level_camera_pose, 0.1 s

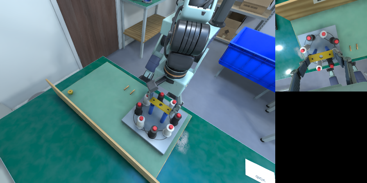R 119 424 258, 0 100 0, -78 0 63, 93. Base. Camera 589, 5 80 60, 100 -6 0
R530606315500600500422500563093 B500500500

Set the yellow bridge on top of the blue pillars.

R529608315500600500422500562083
